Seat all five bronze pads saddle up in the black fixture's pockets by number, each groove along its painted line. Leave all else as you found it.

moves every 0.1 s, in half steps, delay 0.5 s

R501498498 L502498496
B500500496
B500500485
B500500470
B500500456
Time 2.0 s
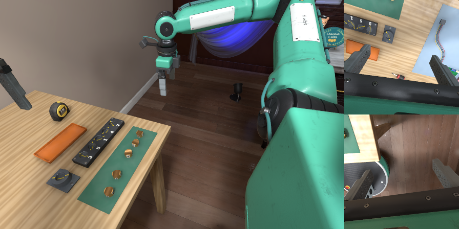C542 R497593395501600500527499596110e589523396 L427551298500600500474500404110e441512207

B500500444
B500500435
B500500429
B500500425
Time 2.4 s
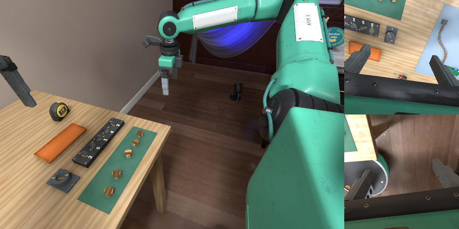C542 R506593399501600500532499595110e595523394 L431551305500600500468500405110e440511212

B500500425
B500500429
B500500437
R500496496 B500500447
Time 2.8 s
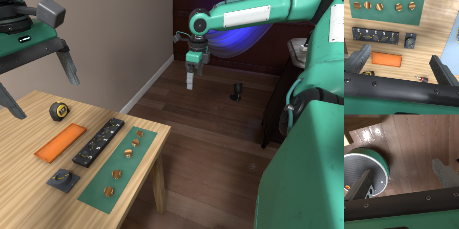C542 R538593407501600500550500587110e623523385 L446551329500600500450500413110e437511235

B500500459
B500500473
B500500488
hold
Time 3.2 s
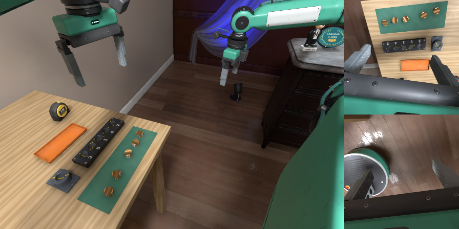C542 R568593408501600500565500576110e651523370 L464551348500600500436500424110e438511260

hold
hold
hold
L498514492500490500460
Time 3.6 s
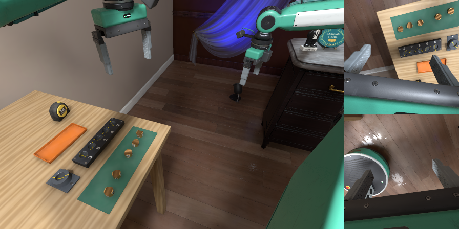C542 R582593407501600500571500570110e662523361 L473551356500600500429500429110e440512271

L493534484500480500460
L489556478500472500460
L487570474500466500462
L484584471500462500500
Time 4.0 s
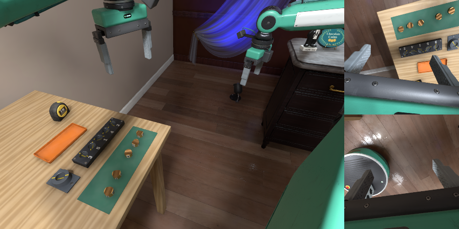C542 R582593407501600500571500571110e662523361 L473551356500600500429500429110e440512271

L482594467500462500500e466530479
L483598465500462500500e467530477
L484596464500462500500e469532481
L483596465500464500500e471534482
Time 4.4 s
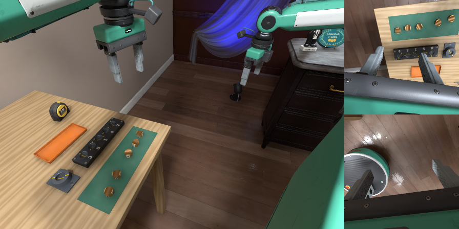C542 R582593407501600500571500571110e662523362 L470564352500600500447500415042e435515267

L483598468501464498500
L485600469503462499500
L486600472502462501500
L489588478500466500500
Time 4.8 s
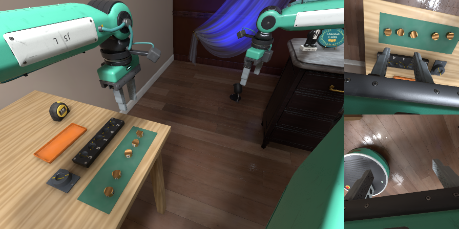C542 R582593407501600500571500571110e662523361 L467582346500600500470499405042e428521263

L493574484500470500500
L496554491500480500500e500520509
L498536495500490500500
L500518496
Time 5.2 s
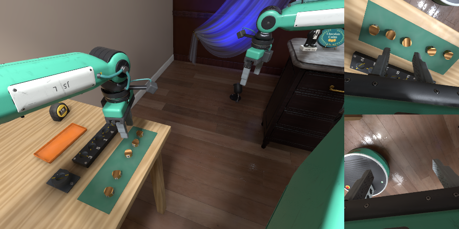C542 R582593407501600500571500571110e662523362 L464607340500600500500500400042e422529259

hold
hold
hold
hold
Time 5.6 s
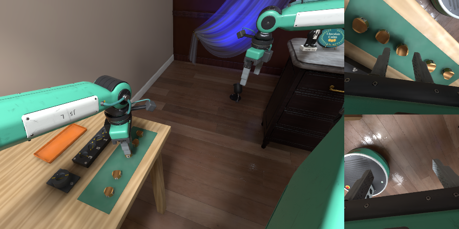C542 R582593407501600500571500571110e662523361 L463617339500600500513500401042e422534260

hold
L502496496
hold
L499496497
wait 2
L496506495
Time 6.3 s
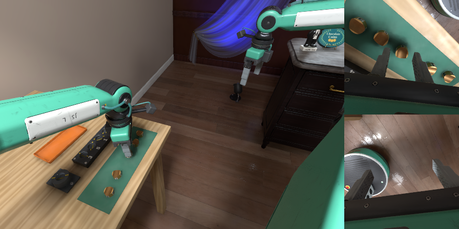C542 R582593407501600500571499571110e662523361 L463617338500600500513500401042e421535260

L492516493500502500500
L491520495
L493520496
L497514496
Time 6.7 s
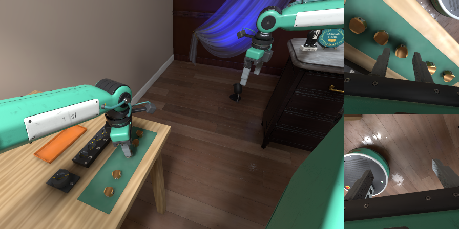C542 R582593407501600500571500571110e662523361 L463617338500600500513500401042e421534260

L499508497
L501502498
hold
hold
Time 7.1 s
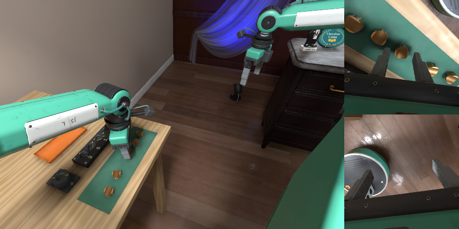C542 R582593407501600500571499571110e662523361 L461621338500600500512500401042e421537260

L499498497500500500460
L499498497500500500460
L499498497500500500471
hold
L501496498
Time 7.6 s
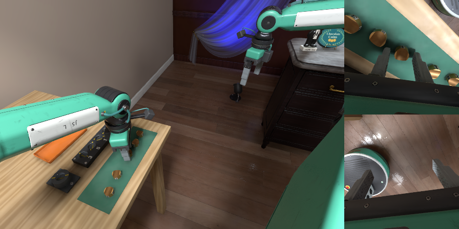C542 R582593407501600500571500571110e662523361 L461623338500600500512500401042e420537260

L501486498502498501500
L498474499502492501500
L489466508500476500500
L478464520500460500500
L464470537500448500500
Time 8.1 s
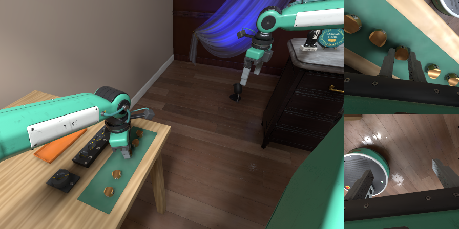C542 R582593407501600500571500571110e662523361 L461623338500600499512500401024e421537260

L451478551500442500500
L438486562502440501500e519504531
L431492567502440501500e524508539
L434498566502440501500
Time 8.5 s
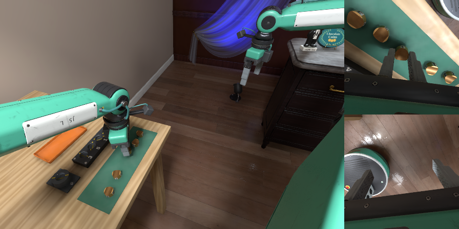C542 R582593407501600500571499571110e662523361 L459616340500600500528500404024e421535260

L443502558502440501500
L455506544502444501500
L468508528502452501500
L483508514501468503500
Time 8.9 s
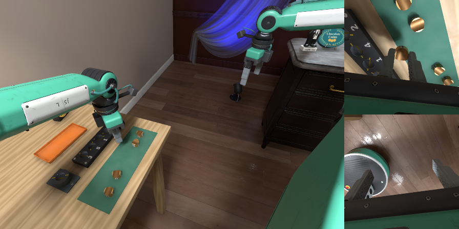C542 R582593407501600500571499571110e662523361 L447613353500600499566499425024e425535265

L494506503501484503500
L501502498502494501500
hold
L499498497
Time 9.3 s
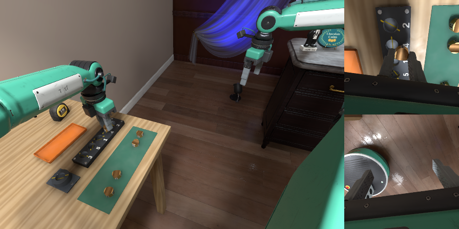C542 R582593407501600500571499571110e662523361 L437615363501600500590499457024e429539272

L499498497
hold
L497500496
L493504496
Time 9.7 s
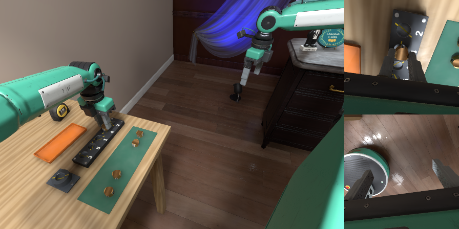C542 R582593407501600500571499571110e662523361 L436616364500600500593500464024e429539273

L493506496
L497506496
L502506496
L502504496
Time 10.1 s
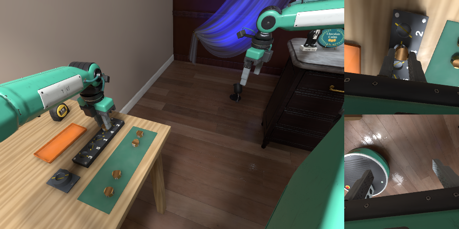C542 R582593407501600500571500571110e662523361 L436616364500600500593500464024e429539273

L501504498
L501506498
L501508498
L499508497
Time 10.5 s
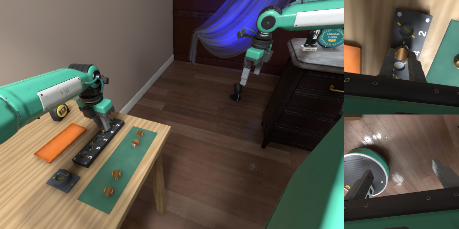C542 R582593407501600500571500571110e662523361 L435618363500600500593500464024e429540273

L499506497
L499504497
hold
hold
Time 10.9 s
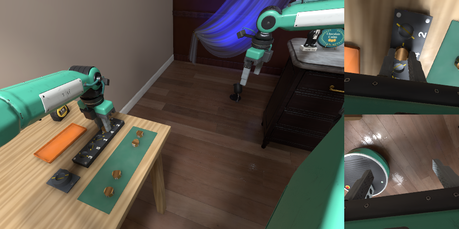C542 R582593407501600500571500571110e662523361 L435620363500600500593500464024e429541273

L499500497500500500518
hold
hold
hold
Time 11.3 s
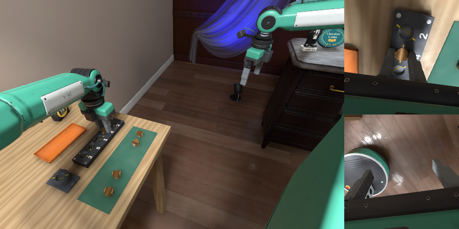C542 R582593407501600500571500571110e662523361 L435621363500600500593500464024e429542273

L502498496
L502488496
L504478497
L519470495500498500500
L542470494
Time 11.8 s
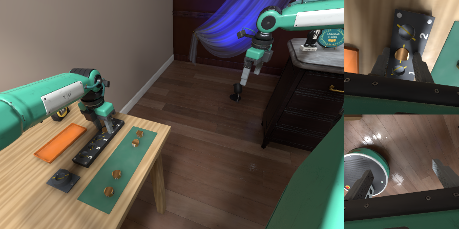C542 R582593407501600500571500571110e662523361 L435621363500600500593500464042e429542273

L572474489500498500500
L596480487500496500500e518470512
L607492484e523474517
L603502486500498500500e525484521
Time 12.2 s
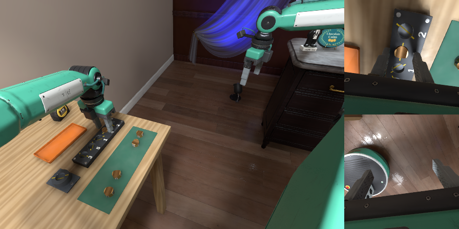C542 R582593407501600500571500571110e662523361 L436618363500600500593500464042e429540273

L584512489500498500500
L558514491
L530514491501498498500
L512512495
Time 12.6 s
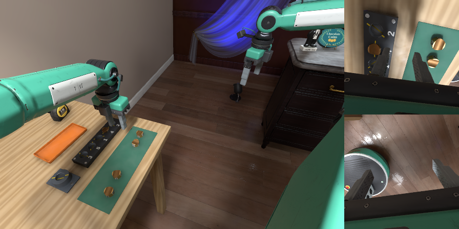C542 R582593407501600500571499571110e662523361 L455614361500600500594500466042e432534274

L501506498
L501502498
hold
hold
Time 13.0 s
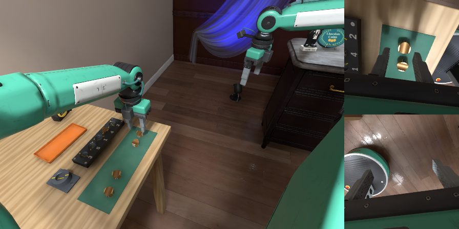C542 R582593407501600500571500571110e662523361 L468617360499600500594501467042e435533277

L499506497
L498512499
L498516499500502500500
L499516497
L499512497
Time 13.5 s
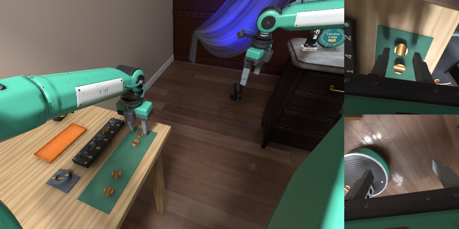C542 R582593407501600500571500571110e662523361 L469618360500600500595500468042e435534278

L501506498
L501502498
hold
hold
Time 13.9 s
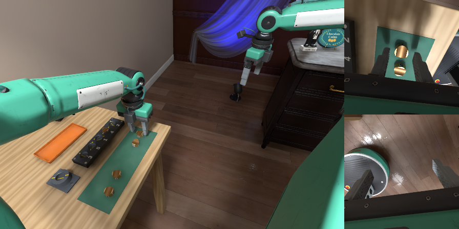C542 R582593407501600500571500571110e662523361 L468621360500600500594500467042e435536278

hold
L499498497500500500460
L499498497500500500460
L501498498500500500466
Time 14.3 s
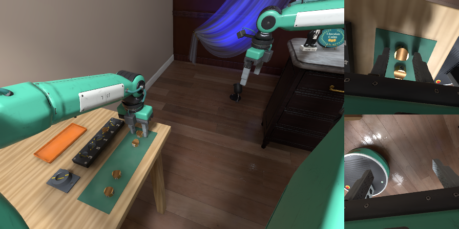C542 R582593407501600500571500571110e662523361 L468623360500600500594500467042e435536279

hold
L501492498500498500500
L499480497500496500500
L494468494500486500500
L484462487500468500500
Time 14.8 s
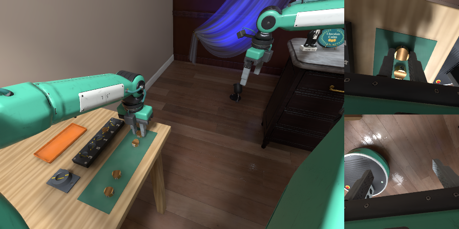C542 R582593407501600500571499571110e662523361 L468623360500600500594500467025e435537279

L469464478500452500500
L450474470500444500500
L438482463500440500500e476476461
L427490458500440500500e473478458
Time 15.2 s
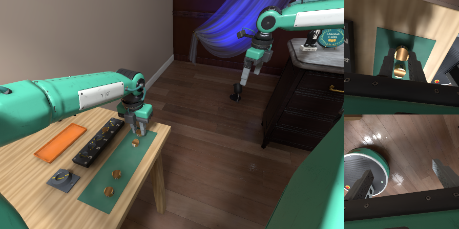C542 R582593407501600500571500571110e662523361 L468619360500600500596500471025e435535278

L424494456500440500500
L422498455500440500500
L422498455500438500500
L424498456499438502500
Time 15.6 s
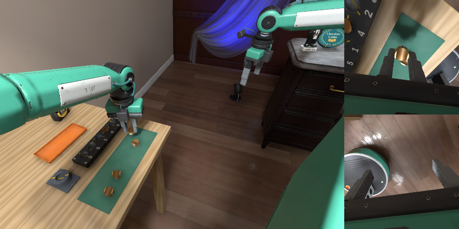C542 R582593407501600500571500571110e662523361 L459614355500600500600500510025e431529271

L427498458499440502500
L433500461500440500500
L443506466500442500500
L459510475500448500500e494494485
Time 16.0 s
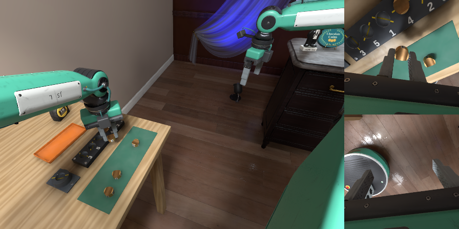C542 R582593407501600500571500571110e662523361 L442614346500600500585500552025e424526260

L476510485499460502500e498498495
L490508492499476502500e496510498
L498506495500490500500e494514499
hold
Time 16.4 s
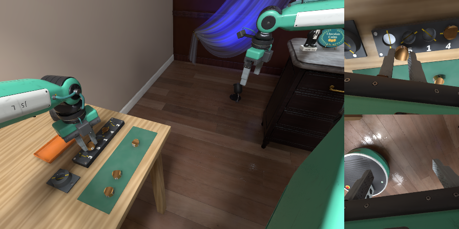C542 R582593407501600500571499571110e662523361 L427615337500600500551500586025e420524252

hold
L501500498502500501500
hold
L499498497
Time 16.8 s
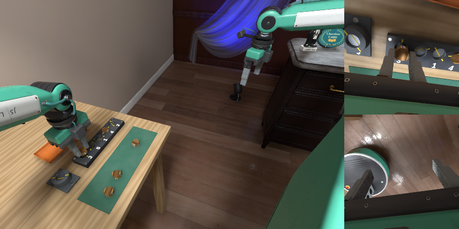C542 R582593407501600500571500571110e662523361 L425617336500600500537500593025e419525250

L497498496
L496502495
L496504498
L499504497
